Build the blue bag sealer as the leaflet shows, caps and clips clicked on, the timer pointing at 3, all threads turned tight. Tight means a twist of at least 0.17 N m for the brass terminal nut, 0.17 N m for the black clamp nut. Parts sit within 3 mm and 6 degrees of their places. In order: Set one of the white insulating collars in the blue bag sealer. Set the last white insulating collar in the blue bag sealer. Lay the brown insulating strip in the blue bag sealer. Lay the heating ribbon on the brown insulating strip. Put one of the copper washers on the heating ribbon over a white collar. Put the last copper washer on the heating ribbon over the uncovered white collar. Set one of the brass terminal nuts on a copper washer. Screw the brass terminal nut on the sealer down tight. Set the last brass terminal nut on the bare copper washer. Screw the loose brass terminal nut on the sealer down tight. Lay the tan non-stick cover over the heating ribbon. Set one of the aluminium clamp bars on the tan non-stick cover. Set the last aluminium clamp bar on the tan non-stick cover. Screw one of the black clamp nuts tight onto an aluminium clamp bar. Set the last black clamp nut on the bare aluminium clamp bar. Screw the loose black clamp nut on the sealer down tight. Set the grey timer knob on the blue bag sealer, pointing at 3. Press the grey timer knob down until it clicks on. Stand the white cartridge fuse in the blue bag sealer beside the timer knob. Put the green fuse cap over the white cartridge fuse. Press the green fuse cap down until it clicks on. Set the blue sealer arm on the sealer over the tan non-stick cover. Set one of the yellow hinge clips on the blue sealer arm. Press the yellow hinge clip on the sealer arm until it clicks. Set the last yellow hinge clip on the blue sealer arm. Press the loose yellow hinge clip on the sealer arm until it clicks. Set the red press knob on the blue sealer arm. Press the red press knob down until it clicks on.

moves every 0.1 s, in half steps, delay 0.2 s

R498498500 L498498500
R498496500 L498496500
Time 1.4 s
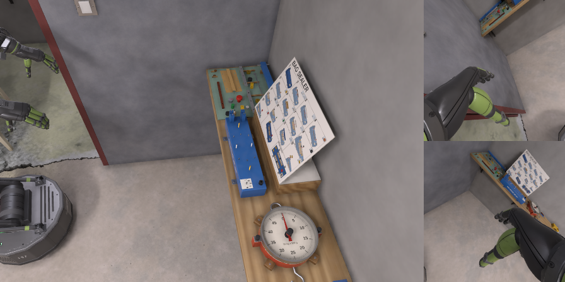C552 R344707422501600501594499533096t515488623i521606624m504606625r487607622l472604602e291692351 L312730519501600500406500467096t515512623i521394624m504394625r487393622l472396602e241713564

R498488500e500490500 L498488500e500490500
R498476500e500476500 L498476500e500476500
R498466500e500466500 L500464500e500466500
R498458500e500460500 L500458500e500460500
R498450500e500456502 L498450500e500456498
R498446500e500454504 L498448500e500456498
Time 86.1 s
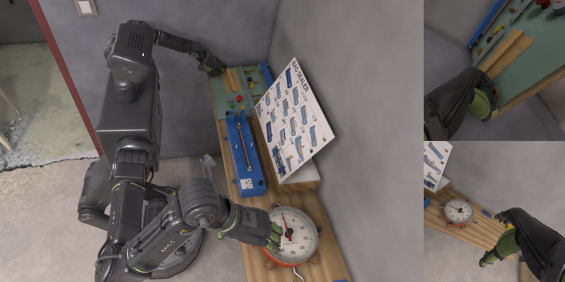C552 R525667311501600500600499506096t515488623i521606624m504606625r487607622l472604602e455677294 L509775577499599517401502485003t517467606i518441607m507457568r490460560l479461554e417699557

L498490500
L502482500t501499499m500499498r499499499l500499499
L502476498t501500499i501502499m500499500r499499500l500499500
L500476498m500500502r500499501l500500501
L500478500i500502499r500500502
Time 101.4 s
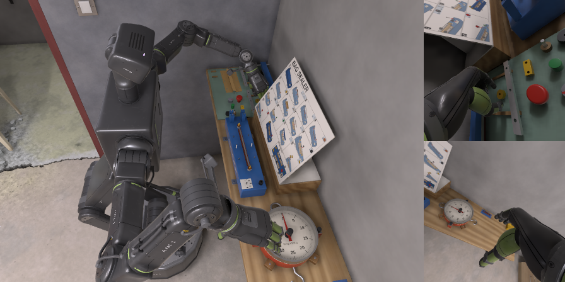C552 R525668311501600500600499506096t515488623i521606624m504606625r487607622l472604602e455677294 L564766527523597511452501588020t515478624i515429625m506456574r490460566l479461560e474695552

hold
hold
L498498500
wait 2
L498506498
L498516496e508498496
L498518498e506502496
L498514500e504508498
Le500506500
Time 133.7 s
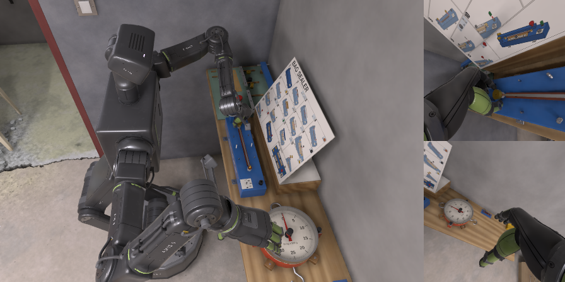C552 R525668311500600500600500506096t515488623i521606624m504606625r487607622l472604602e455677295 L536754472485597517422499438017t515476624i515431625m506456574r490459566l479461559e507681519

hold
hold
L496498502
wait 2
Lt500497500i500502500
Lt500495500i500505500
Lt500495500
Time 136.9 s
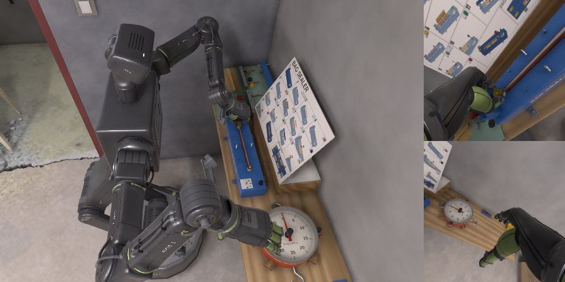C552 R525668311500600500600500506096t515488623i521606624m504606625r487607622l472604602e455677295 L536754473499597522400499501005t524467623i515437625m507455563r490457556l478458551e497679533

L500500500500512498500
hold
Lt490468485i508537480
Lt495471487i507534483
Lt494486496i503517495
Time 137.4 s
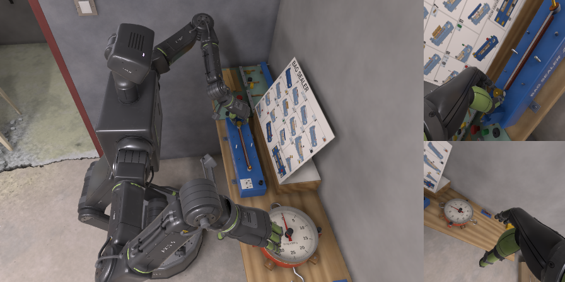C552 R525668311500600500600500506096t515488623i521606624m504606625r487607622l472604602e455677294 L536753473504597522402500520005t524467623i515437625m507455563r490457556l478458551e493678537

Lt500501500i500499500
Lt500503500i500497500
Lt500504500i500496500
Lt496506501i500495500m500500502r500502502l500501502
Lt492507501m500502507r500502506l500501503
Lt492505501i500499500m500502508r500501505l501503504
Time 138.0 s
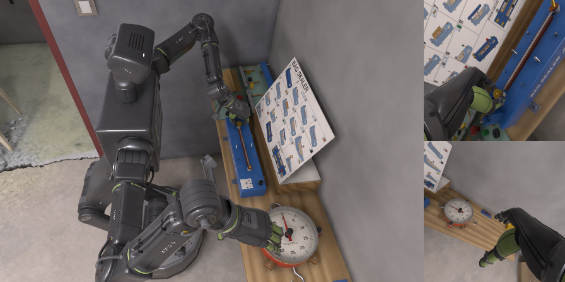C552 R525668311500600500600500506096t515488623i521606624m504606625r487607622l472604602e455677294 L536754472505597522402500521011t524471623i515433626m507455563r490458556l478458551e493678537

Lt495502500m500501507r500500503l501501505
Lm500500502r500500502
Lt499500500m499500502r500500502l500500503
Lt499500500m499500502r500500502
Lr500500502l500500502
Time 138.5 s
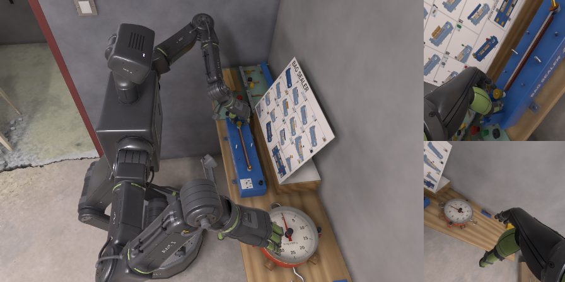C552 R525668311500600500600500506096t515488623i521606624m504606625r487607622l472604602e455677294 L536754473505597522402500521017t516476624i515431626m507457571r490459561l479461557e493678538

Lm500499502r500500502
L498488502r500500502l501500501
L498476502r500500502
L498456504
L500438508
L503442524500496502500
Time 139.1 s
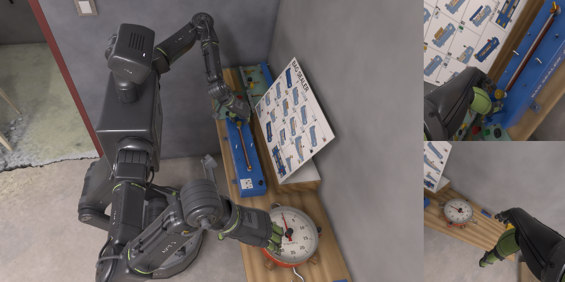C552 R525668311500600500600500506096t515488623i521606624m504606625r487607622l472604602e455677294 L536750473504597522402500521017t515476624i515431626m506457574r490459566l479461560e491676538

L508462544500492502500
L512488571500488502500e454500534
L513510591502486502500
L516518601502484502500
L516520601502484502500
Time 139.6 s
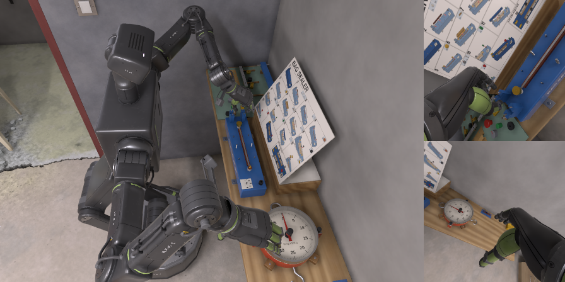C552 R525668311500600500600500506096t515488623i521606624m504606625r487607622l472604602e455677294 L538741484502597522401498514017t515476624i515431626m506457574r490459566l479461560e480674546

L516522601502484502500
L516520601502484502500
L516520601502484502500
L514520601500482502500
L514520603500482504500
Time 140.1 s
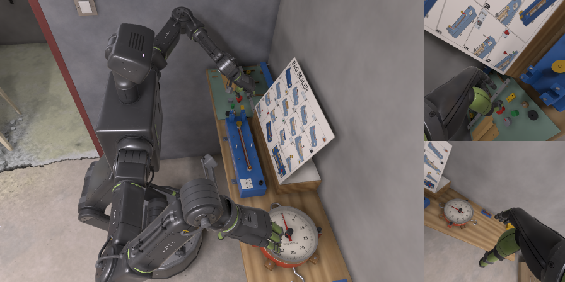C552 R525668311500600500600500506096t515488623i521606624m504606625r487607622l472604602e455677294 L543747512496597523400496499017t515476624i515431626m506457574r490459566l479461560e467682554

L516520601502484502500
L516520601502484502500
L516518601502484502500
L518518601502484502500
L517518599502484502500
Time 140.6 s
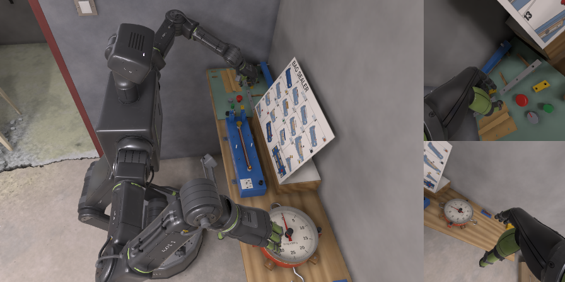C552 R525668311500600500600500506096t515488623i521606624m504606625r487607622l472604602e455677294 L548752537490597522401493484017t515476624i515431626m506457574r490459566l479461560e462686557

L517520599502484502500e516500495
L516518601502484502500e520500493
L517516599500484502500e525504491
L515518595500484502500e535506488
L514518579502486500500
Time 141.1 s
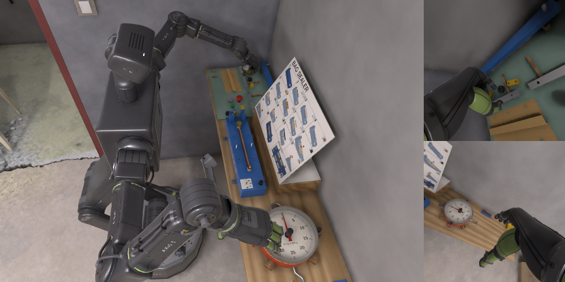C552 R525668311500600500600500506096t515488623i521606624m504606625r487607622l472604602e455677294 L553758565483596521405490469017t515476624i515431626m506457574r490459566l479461560e465687556

L509520555502490500500
L504522528
L499524510
L498518502
hold
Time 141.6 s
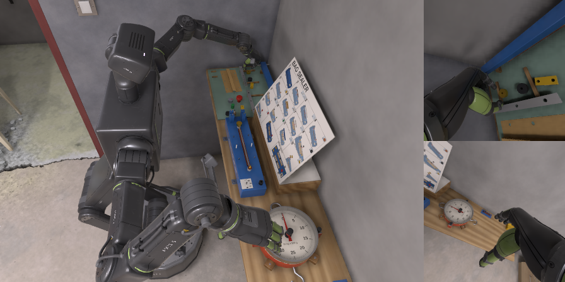C552 R525668311500600500600500506096t515488623i521606624m504606625r487607622l472604602e455677294 L556764583479596519409488460017t515476624i515431626m506457574r490459566l479461560e473690553

hold
hold
hold
L498498498
hold
L498498498
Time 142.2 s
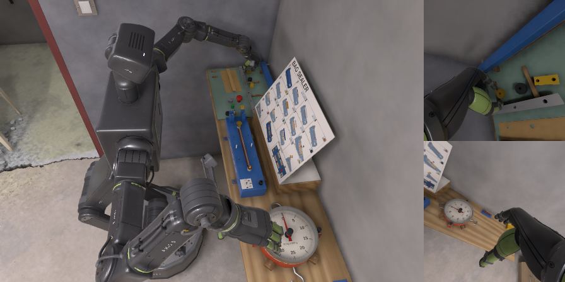C552 R525668311500600500600500506096t515488623i521606624m504606625r487607622l472604602e455677294 L556767583480596519409489460017t515476624i515431626m506457574r490459566l479461560e473691553

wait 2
L500502498500498498500
L500510498
L500514498
L500512500e502514500
L498506500
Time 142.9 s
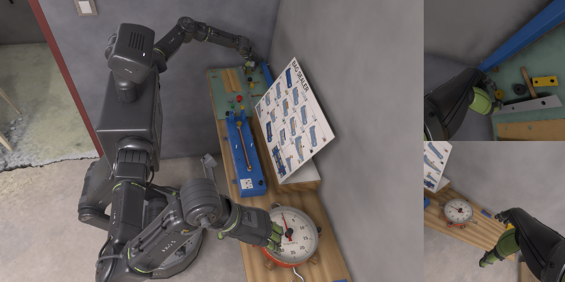C552 R525668311500600500600500506096t515488623i521606624m504606625r487607622l472604602e455677294 L557768582480596519409490459017t515476624i515431626m506457574r490459566l479461560e473691552

hold
hold
hold
L496502502498498498500
L496504502
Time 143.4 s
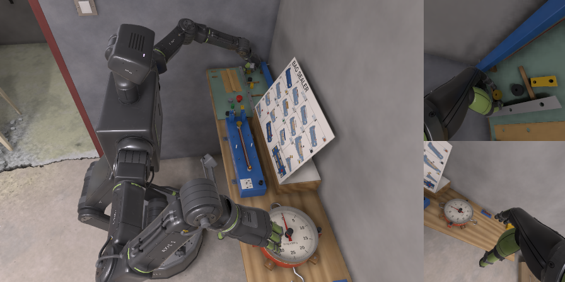C552 R525667311500600500600499506096t515488623i521606624m504606625r487607622l472604602e455677295 L557770582481596519409490459017t515476624i515431626m506457574r490459566l479461560e474693552

Li500499500
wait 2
Lt500496500i500504500
hold
Lt500496500i500505500
Lt499496500i500505500
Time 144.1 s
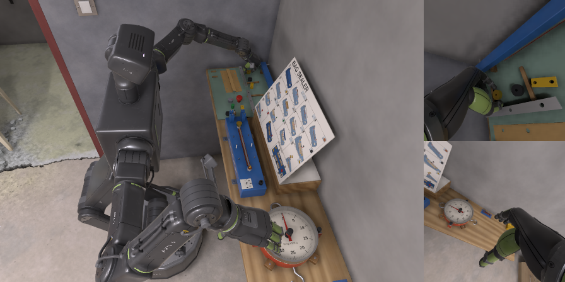C552 R525668311500600500600500506096t515488623i521606624m504606625r487607622l472604602e455677295 L557770582482597518410491458016t515475624i515431625m506456574r490459566l479461560e473693553

Lt499496500i500506500
Lt500501500i501506500
Lt501495499i501507498r500500499
Lt501489497i502513496m500500497r500500497l500500497
Lt502482494i503516494
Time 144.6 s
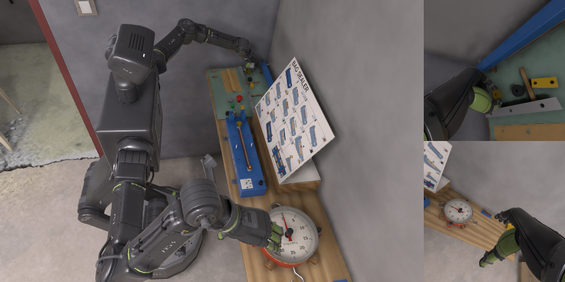C552 R525668311500600500600500506096t515488623i521606624m504606625r487607622l472604602e455677295 L557770582482597518410491458011t515472625i515435626m506456574r490459566l479461560e473693553

Lm500500497r500500497l501500497
Lt501482495i503516495m500500497r500500497l501499497
Lt501484495m500500497
Lm500500497r500500497l500500498
Li502517494m500500497r500499497l500500498
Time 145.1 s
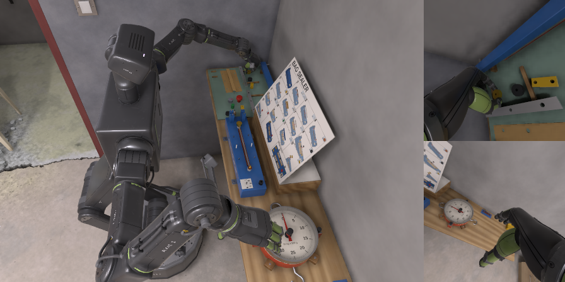C552 R525668311500600500600500506096t515488623i521606624m504606625r487607622l472604602e455677295 L557770583482597518410491458008t516469624i516436625m506456570r490460561l479460555e473693553

hold
L498498500m500500497r500499497l500499498
L496486500
L496470496t500487497i502514496m500500497r500499498l500499498
L497456486t500492498i502509498m500499498
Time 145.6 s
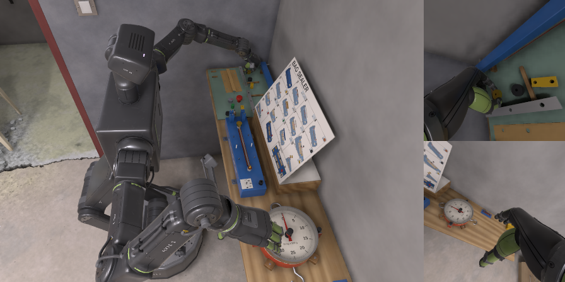C552 R525668311500600500600500506096t515488623i521606624m504606625r487607622l472604602e455677295 L557770583481597518410490458008t516470624i515436625m506456565r490459558l479460553e473693553

L498454464t500493498i501508498r500499499l500499499
L496462434500498500500t500493498
L493468411500496500500
L493470401500494500500t500492498e498484500
L492468397500494500500t500490498i502511497e506480496
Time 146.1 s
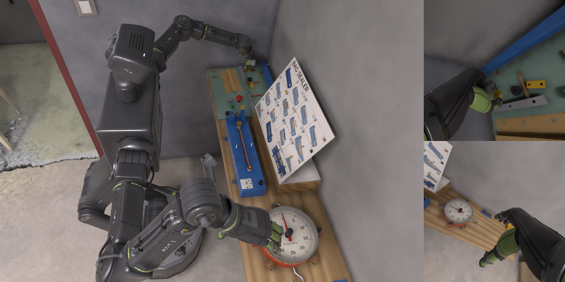C552 R525667311500600500600500506096t515488623i521606624m504606625r487607622l472604602e455677295 L556761575481597518410490458009t516470624i515436625m506455563r490458556l478458551e469690554

L492468395500496500500t500488497i502513496e514482493
L492470397500496500500t500487497i502514496e521482489
L494470397500496500500t501485496i503516495
L492468397500496500500t501484495i503517494
L492468397500496500500
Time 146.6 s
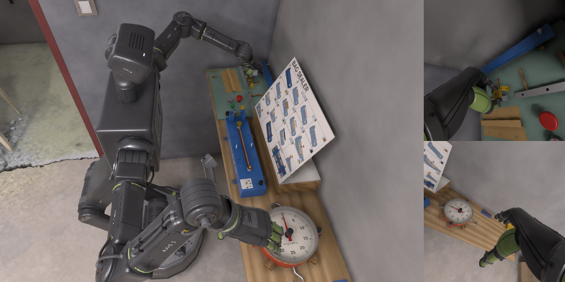C552 R525668311500600500600500506096t515488623i521606624m504606625r487607622l472604602e455677294 L554753547481597518412491454009t516470624i515436625m507455563r490458556l478458551e471685553

L494470397500494500500r499499500
L492472397500494500500e550472465
L492474395500496500500
L492476395500496500500
L492482395500496500500t501486496i502514496
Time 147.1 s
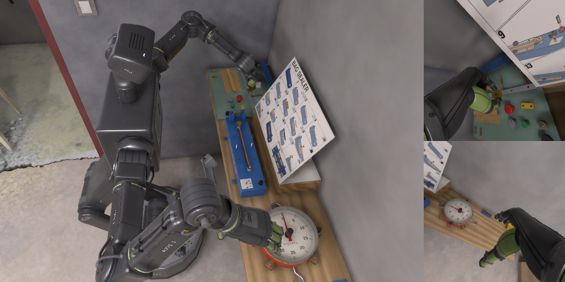C552 R525668311500600500600500506096t515488623i521606624m504606625r487607622l472604602e455677295 L552744515481597518414492449008t516470624i515436625m506455563r490457556l478458551e485679544

L492486395500496500500t501485495i502516495e559482439
L492490395500496500500t501484495i502517495e560482431
L492492395500496500500i503517494e558488425
L490498395500494500500e556498421
L492500395e551498419
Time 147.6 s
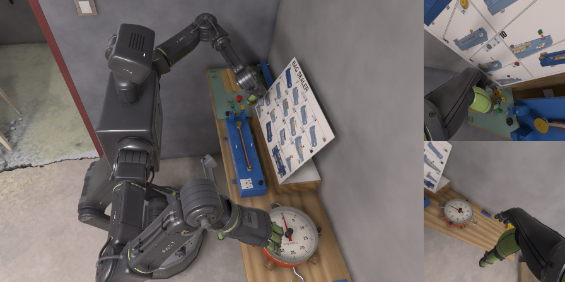C552 R525668311500600500600500506096t515488623i521606624m504606625r487607622l472604602e455677294 L550741489481597517416493446008t516469624i515436625m507455563r489457556l478458551e498675531

L492502397498496500500e547502410
L490502395498496500500e541504408
L490502395500496500500e535506404
L492502395500496498500e530508399
L492502395500496498500t501487496i502515495e524514399
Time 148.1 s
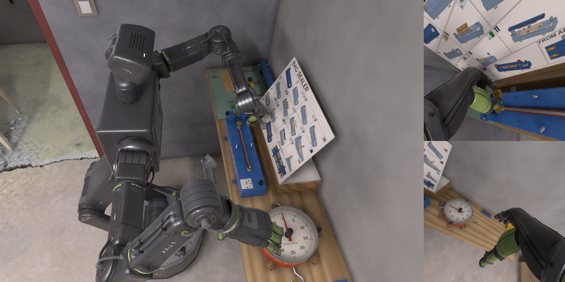C552 R525668311500600500600500506096t515488623i521606624m504606625r487607622l472604602e455677295 L548741456480597517419493442008t516469624i516436625m506455563r489457556l478458551e513675502

L490500397500496500500t501485496i502516495e516512397
L492502397498496500500t501484495i502517494e512528398
L492502399500496498500e505540400
L491502413500496498500t502484495e497526412
L491506437t501486496i502514496
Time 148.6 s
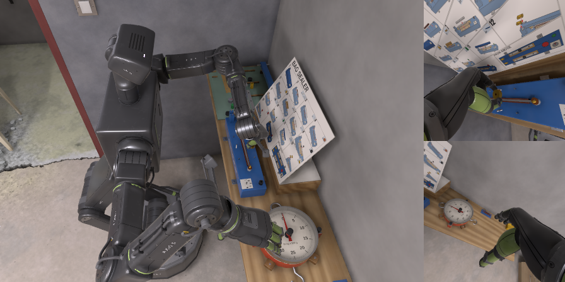C552 R525668311500600500600500506096t515488623i521606624m504606625r487607622l472604602e455677295 L546742430479596516421493439008t516470624i515436625m507455563r489457556l478458551e517679480

L494512464498498500500t501484495i502516495
L497520488t500490497i501511497e501534482
L498520502t500493498i501508498e504538494
hold
L498500502
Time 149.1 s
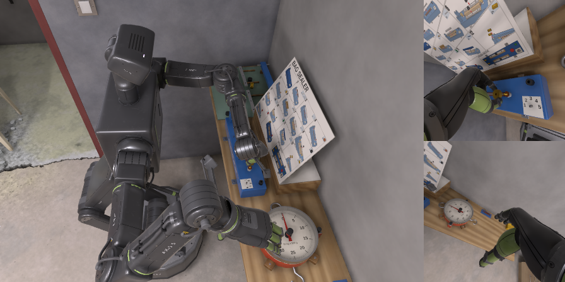C552 R525668311500600500600499506096t515488623i521606624m504606625r487607622l472604602e455676294 L544746415479596516423493437009t516470624i515436625m507455563r489457556l478458551e517688466

hold
hold
hold
hold
L500498506
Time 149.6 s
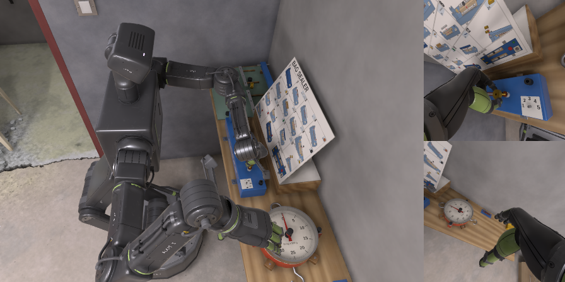C552 R525668311500600500600500506096t515488623i521606624m504606625r487607622l472604602e455676294 L544747415479597516423493437009t516470624i515436625m507455563r489457556l478458551e517688466

hold
hold
hold
L496500502
L496504502
L498508502
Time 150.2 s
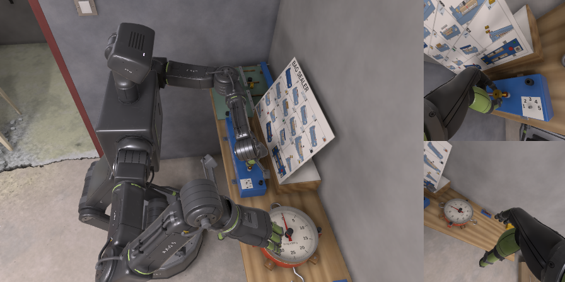C552 R525668311500600500600500506096t515488623i521606624m504606625r487607622l472604602e455676294 L545747415479597515422493437009t516470624i515436626m507455563r489457556l478458551e517688466

L498510502
L496510502
L496510502
L498512502
L498512502
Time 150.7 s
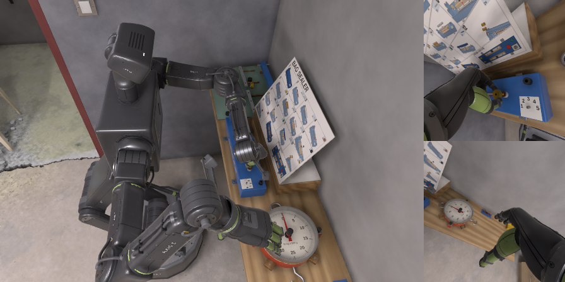C552 R525668311500600500600500506096t515488623i521606624m504606625r487607622l472604602e455676294 L544750415479597515423493437009t516470624i515436626m507455563r489457556l478458551e517690466

hold
Lt499492498i501509497
Lt499493499i501509498
hold
Lt499495499i501507499
Lt500498499i501502499
Lt500501500i500499500
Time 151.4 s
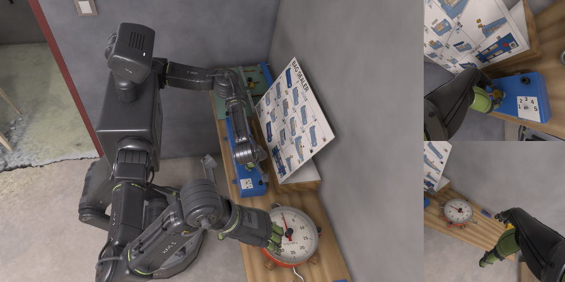C552 R525668311500600500600500506096t515488623i521606624m504606625r487607622l472604602e455676294 L544752415479597515423493437010t516470624i515435626m507455563r489457556l478458551e517691466

Lt500503500i500498500
Li500498500
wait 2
Lm500501504r500501502l500501501
Lt500501500m500500506r500502506l501502505
Lt499501500m500500506r500501504l500501504
Lm500500504r501503504l501502504
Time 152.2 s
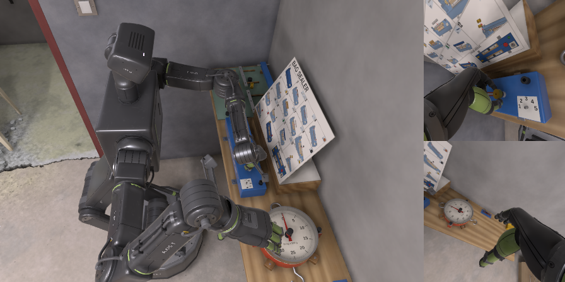C552 R525668311500600500600500506096t515488623i521606624m504606625r487607622l472604602e455676294 L544752415479597515423493437013t516473624i515432626m507456565r490458557l478459551e517691466

Lm500499503r501502504l501502503
Lm500500502l501501503
L494500504500500498500m500500502r500500502
L471500510491500485500m500500502r500500502
L453498513481500475500r500499501l500500501
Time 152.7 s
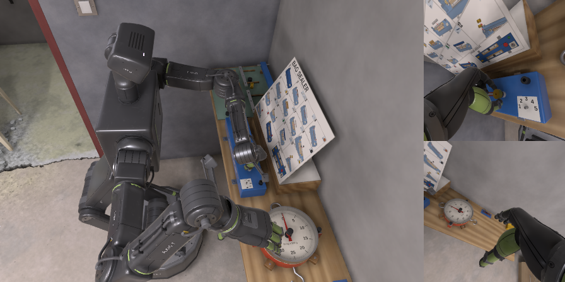C552 R525668311500600500600500506096t515488623i521606624m504606625r487607622l472604602e455676294 L544752415479597515423493437014t515473624i515432626m507455571r491461564l479462558e517691466

L485498483477500473500i500502499m500500502r500499501l500500501e503512514
Re500500500 L533498452481500475500l500500501e497524478
L556498471489500485500i501506499
L549500515i502510499m500501501
L507500558i500503500
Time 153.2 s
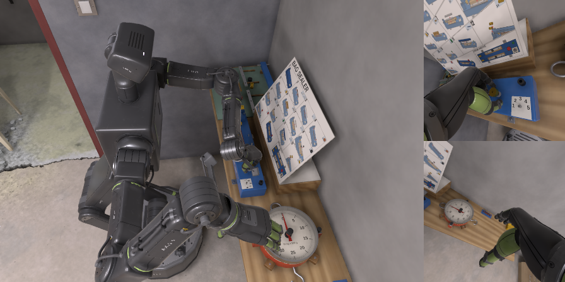C552 R525667312501600500600499506096t515488623i521606624m504606625r487607622l472604602e455676294 L545752411500600500422500437016t515474624i515429626m507456574r491460566l479461559e518694470

Re502500500 L458498572i500499500e504482568
L436498537e500480528
L444498491t491493499e499510480
Re500502500 L491498443500500500500e497522440
L540500430t500499500
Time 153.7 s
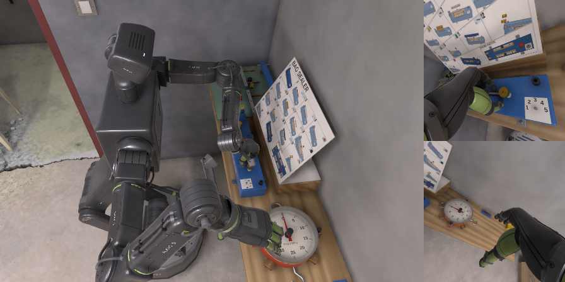C552 R525667312501600500600499506096t515488623i521606624m504606625r487607622l472604602e455676294 L540753420501600500422500437015t516475625i515433625m507457574r491460566l479461559e518692480

L562498467
L549500519i502509499
L505496562i500503500e507488556
L456496574i500501500e504480564
L436496537e503488524
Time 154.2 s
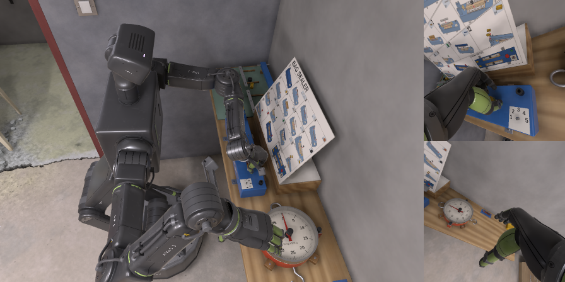C552 R526668310500600501600500506096t515488623i521606624m504606625r487607622l472604602e455676294 L550753414500600500422500437014t515474625i516432625m507457574r491460566l479461559e518695472

L445498489t490492499e499510480
L491500441t497497499e497520440
L540500430t500499500
L560498467t501500500
L549498519i501508499
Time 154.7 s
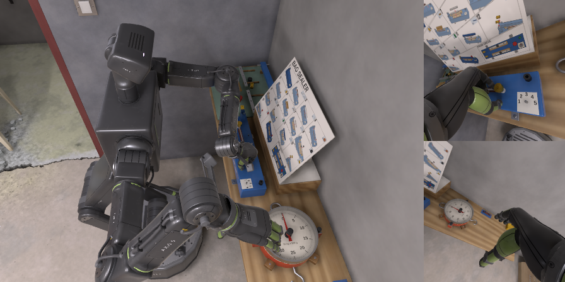C552 R525668312501600500600499506096t515488623i521606624m504606625r487607622l472604602e455677295 L542753414501600500423501437017t514473624i514426626m507457574r491460566l479461559e518694475

L506498564i500502500e505492558
L458496572e504478566
L436498535e503484524
L445498489t490492499e499510480
L489498443e497520442
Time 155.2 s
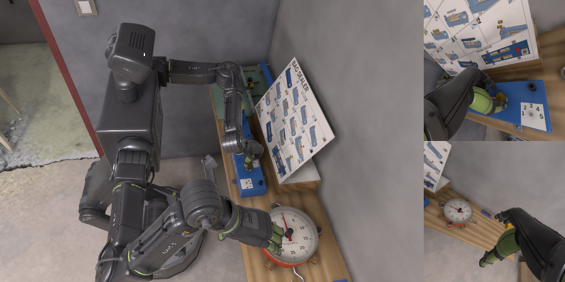C552 R525668311500600500600500506096t515488623i521606624m504606625r487607622l472604602e455676294 L544753420501600499422500437020t520480625i515433626m507457574r491460566l479461559e518692479

L538498430t499499500
L560498467
L551498517t501500500i502509499
L506498564i500502500e505488558
L456496574e504480564
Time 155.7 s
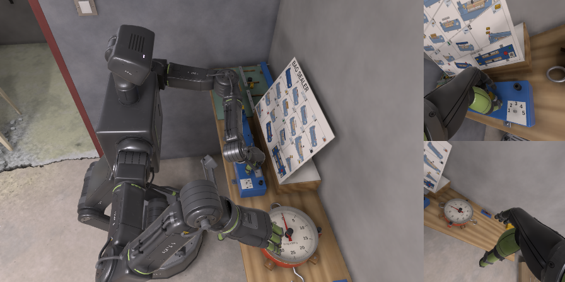C552 R525668310500600501600500506096t515488623i521606624m504606625r487607622l472604602e455677295 L549753412500600500422500437014t514474625i515432626m507457574r491460566l479461559e518694472

L434498534e503488526
L445500489t490492499e499512480
L491498441t497497499e497518442
L540498430
L560498467i501503499
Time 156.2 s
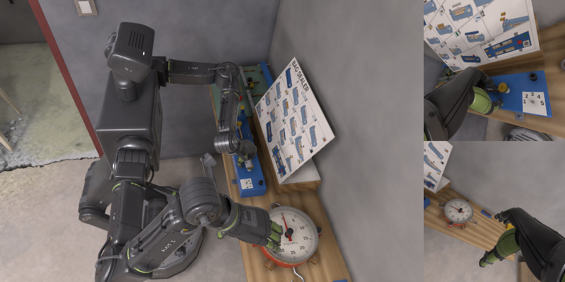C552 R525667312501600500600499506096t515488623i521606624m504606625r487607622l472604602e455676294 L539753417501600499422500437014t515474625i515432626m507457574r491460566l479461559e518693478

L549498519t501500500i502509498
L504498564i500502499e505492558
L462496576e506484570
L461498556t495499500e500488544
Lt490491499e501496516
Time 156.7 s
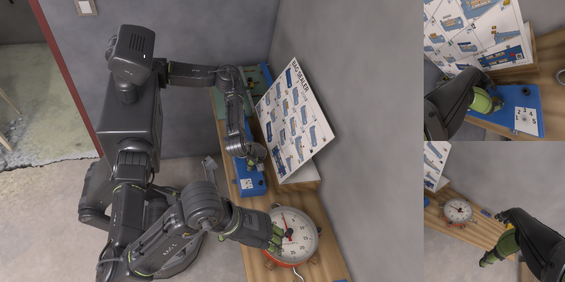C552 R525668311500600500600500506096t515488623i521606624m504606625r487607622l472604602e455676294 L546753419500600499422500438022t524482625i515433625m507457574r491460566l479461559e518692480

Lt496494499
Lt499499500
Lt501500500
L496498502
L482498491e499494486
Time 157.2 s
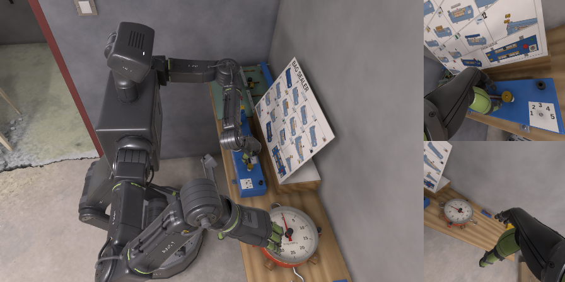C552 R525668311500600500600500506096t515488623i521606624m504606625r487607622l472604602e455676294 L544753422501600500422500437013t514473624i515433625m507457574r491460566l479461559e518692482

L459498472500502500500e500500466
L471496448e499508446
Re500498500 L518496431e494512430
L553500451e495522452
L561500491i502510499e498522494
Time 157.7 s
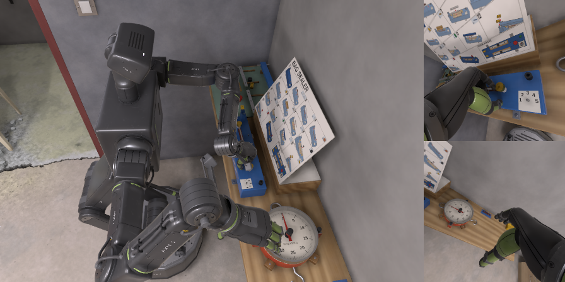C552 R525667311501600500600499506096t515488623i521606624m504606625r487607622l472604602e455676294 L540753415500600501422501438016t515474624i514428626m507457574r491460566l479461559e518692476

L530500544i501506500e504512542
L480496575i500501500e504502572
L443500557e503504552
L435500512t491496499e500506498
L464500464t494494499e499504454
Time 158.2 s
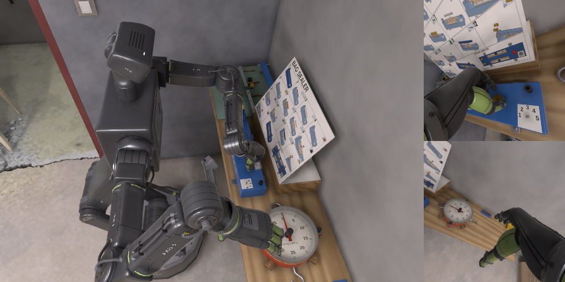C552 R525668310500600500600500505096t515488623i521606624m504606625r487607622l472604602e455676294 L545753418500600499421500438020t523480625i515433625m507457574r491460566l479461559e518696478

L518494429t499499499
L553500447
L561500489t501501500i502510499
L530500544
L478498577i500501500
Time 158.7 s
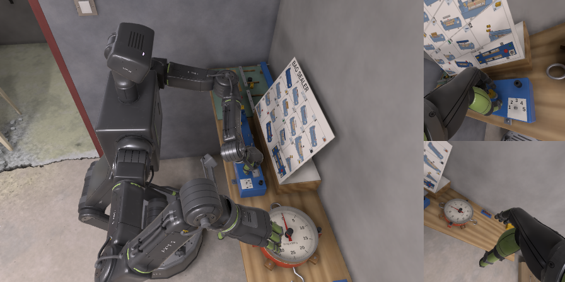C552 R525668311500600500600500506096t515488623i521606624m504606625r487607622l472604602e455676294 L546753410500600500422500438015t515474624i515430625m507457574r491460566l479461559e517696470

L443496557e503496554
L435498512t492495499
L466498460t496495499
L518498427t500498500
L553500447
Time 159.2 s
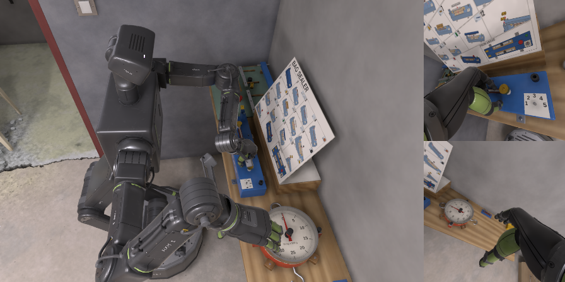C552 R525667312501600500600499506096t515488623i521606624m504606625r487607622l472604602e455677295 L539753418501600499421500438015t515475624i515433625m507457574r491460566l479461559e518696480

L561500491i502510499
L530500544e504492540
L478498577i500501500e504494570
L443496557e503500552
L435500512t491496499e500506500
